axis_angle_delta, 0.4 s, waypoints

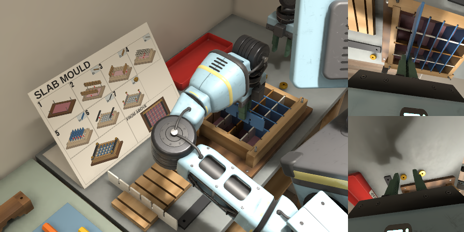R 586 -320 99, -1 1 -100, -99 -14 0, 36. L 447 18 126, -1 0 -100, 14 -99 0, 3. Base. Camera -92 717 971, 55 -46 -70, -66 -75 -2

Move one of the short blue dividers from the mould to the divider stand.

right position: 0.0 0.0 0.0
left position: 2.9 14.9 -1.7; rotation: 0.20 0.47 0.86 0.6; gripper: 0.0
base: 0.0 0.0 0.0
